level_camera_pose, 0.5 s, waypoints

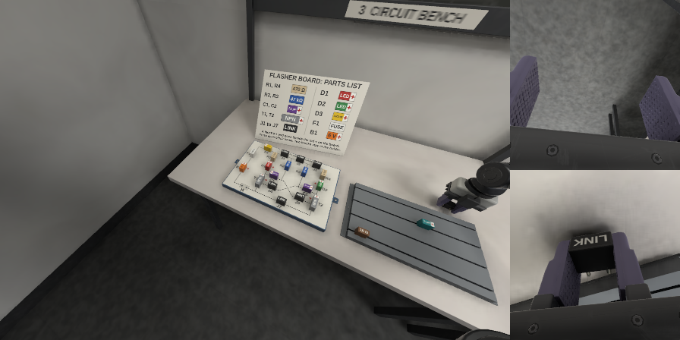R 685 549 275, 1 100 0, 75 0 -67, 32. L -564 289 66, 0 100 0, 43 0 90, 94. Base. Head -25 52. Camera 553, 0 79 62, 100 0 0
R671637319501600500575500433032 L359572266500600500543500590094 B500500500 E500500

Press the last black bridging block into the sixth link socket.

R671630319501600500574499433000
